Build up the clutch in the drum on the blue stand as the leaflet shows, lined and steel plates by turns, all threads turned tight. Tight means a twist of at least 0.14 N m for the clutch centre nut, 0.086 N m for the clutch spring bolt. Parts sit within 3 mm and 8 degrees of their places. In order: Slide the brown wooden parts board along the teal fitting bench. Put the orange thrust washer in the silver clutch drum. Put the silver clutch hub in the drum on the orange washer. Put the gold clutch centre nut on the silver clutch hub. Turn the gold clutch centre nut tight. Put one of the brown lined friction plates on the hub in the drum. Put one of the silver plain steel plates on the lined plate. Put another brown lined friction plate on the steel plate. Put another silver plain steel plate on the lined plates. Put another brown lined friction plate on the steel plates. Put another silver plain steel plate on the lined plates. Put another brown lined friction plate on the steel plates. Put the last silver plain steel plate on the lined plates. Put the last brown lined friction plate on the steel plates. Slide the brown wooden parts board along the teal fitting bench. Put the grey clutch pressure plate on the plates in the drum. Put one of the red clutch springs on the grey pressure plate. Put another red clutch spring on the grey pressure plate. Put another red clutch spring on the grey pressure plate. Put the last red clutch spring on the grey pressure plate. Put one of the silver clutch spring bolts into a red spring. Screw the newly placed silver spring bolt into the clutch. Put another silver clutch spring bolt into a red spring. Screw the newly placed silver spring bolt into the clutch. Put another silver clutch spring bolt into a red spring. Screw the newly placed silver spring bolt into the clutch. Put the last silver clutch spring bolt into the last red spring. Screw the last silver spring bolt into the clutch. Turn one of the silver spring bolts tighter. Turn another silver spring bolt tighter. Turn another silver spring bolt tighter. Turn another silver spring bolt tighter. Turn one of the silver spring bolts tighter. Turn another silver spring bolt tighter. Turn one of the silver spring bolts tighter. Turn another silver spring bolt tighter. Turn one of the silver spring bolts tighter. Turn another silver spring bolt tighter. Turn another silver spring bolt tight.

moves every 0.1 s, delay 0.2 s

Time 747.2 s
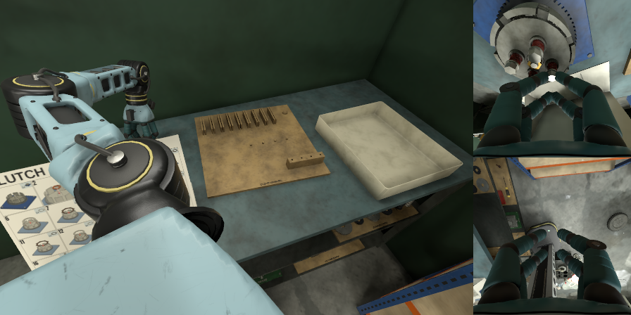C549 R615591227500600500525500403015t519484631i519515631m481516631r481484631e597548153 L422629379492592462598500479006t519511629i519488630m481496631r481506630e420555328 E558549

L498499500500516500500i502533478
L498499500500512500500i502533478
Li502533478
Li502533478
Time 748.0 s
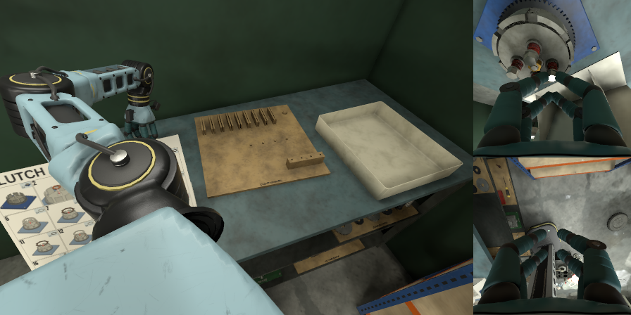C549 R615591227500600500525500403015t519484631i519515631m481516631r481484631e597548153 L421629380485592464593500462007t519511630i519488630m481496631r481506630e420554328 E558549

Lt500495498i501509496m500510495r500491495
L499498499t500501500i500499500m500499500r500501500
Lt500503500i500497500m500497500r500503500
Lt500504500i500495500m500495500r500504500
Lt499507500i500493500m500488500r500510500
L500497499t499508501i500495501
L500488499501498501500t499503501i500498501
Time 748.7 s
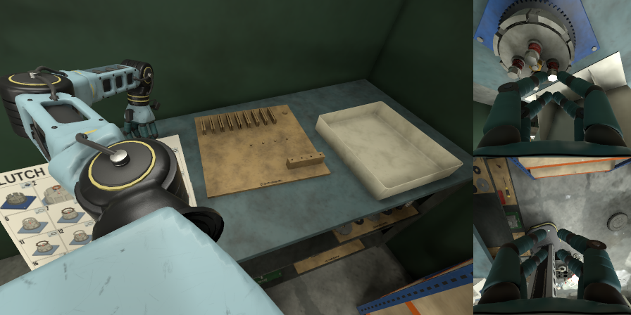C549 R615591227500600500525500403015t519484631i519515631m481516631r481484631e597548153 L421629380485592464593500462017t519516630i519484630m481491631r481511631e420554327 E558549

L500479500503495502500t500499501r500504500
L500478502506485505500m500498500
L499483503510475507500
L499490504513467509500e492500488
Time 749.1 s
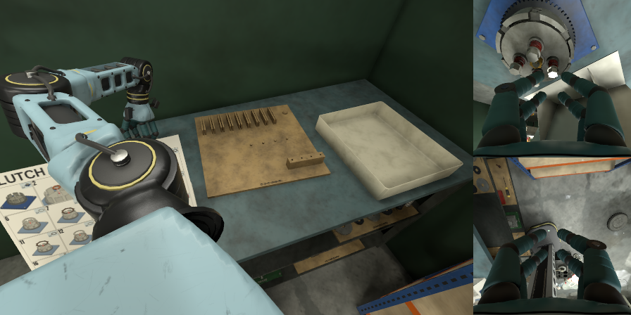C549 R615591226500600500525500403015t519484631i519515631m481516631r481484631e597548153 L421626380485592465594501465022t518519631i519481631m481482631r481518631e418553326 E558549

L499495505514463509500e492502488
L499498505514461508500e492503488
L499500505514461508500e493502489
L499500505514460507500e493502489
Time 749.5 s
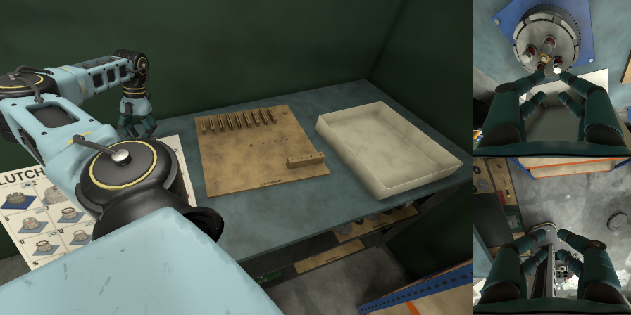C549 R615591227500600500525500403015t519484631i519515631m481516631r481484631e597548153 L421622382487595472599513499021t519518631i519481631m481482631r481518631e416553323 E558549

L499499505514460506500e493502489
L499499505514459505500e493502488
L499499505514459503500e493502488
L499500505513459502500e494503489
